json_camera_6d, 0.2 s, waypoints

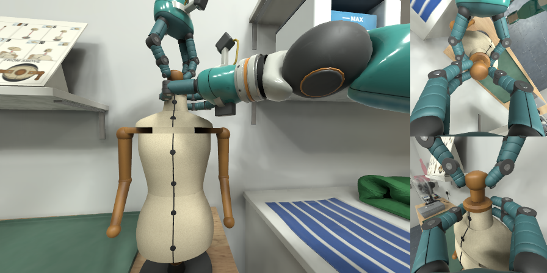R -60 -80 293, -79 0 61, 61 -2 79, 40, tips 0 -28 145, 12 28 146, -12 30 146. L -63 -134 294, 1 100 4, -62 3 -78, 26, tips 0 24 145, 12 -18 146, -12 -20 147. Base. Head 10 2. Camera 1117, 0 -100 -3
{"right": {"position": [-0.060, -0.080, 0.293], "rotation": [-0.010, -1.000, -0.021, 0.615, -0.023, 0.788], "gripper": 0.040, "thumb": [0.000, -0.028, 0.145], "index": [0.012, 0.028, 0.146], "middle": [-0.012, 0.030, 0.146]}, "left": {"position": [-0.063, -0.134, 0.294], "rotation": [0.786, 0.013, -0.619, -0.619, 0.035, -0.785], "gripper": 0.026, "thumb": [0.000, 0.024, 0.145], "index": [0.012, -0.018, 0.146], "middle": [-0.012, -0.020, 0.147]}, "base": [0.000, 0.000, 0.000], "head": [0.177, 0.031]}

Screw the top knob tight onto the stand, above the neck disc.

{"right": {"position": [-0.060, -0.080, 0.292], "rotation": [-0.014, -1.000, -0.026, 0.612, -0.029, 0.790], "gripper": 0.025, "thumb": [0.000, 0.004, 0.131], "index": [0.012, 0.003, 0.137], "middle": [-0.012, 0.001, 0.137]}, "left": {"position": [-0.063, -0.133, 0.294], "rotation": [0.920, -0.003, -0.391, -0.391, 0.040, -0.920], "gripper": 0.031, "thumb": [0.000, 0.027, 0.145], "index": [0.012, -0.021, 0.146], "middle": [-0.012, -0.022, 0.147]}, "base": [0.000, 0.000, 0.000], "head": [0.175, 0.031]}
